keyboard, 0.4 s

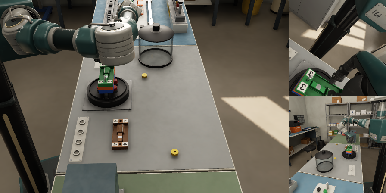R -161 652 987, 0 100 0, -100 0 -2, 17, tips 15 26 124, 24 50 126, 6 66 125, -10 40 66, -21 39 60. Base. Camera 832, 0 65 76, 100 0 0

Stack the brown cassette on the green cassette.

> x11 thumb -1 6 0 middle 1 -6 0
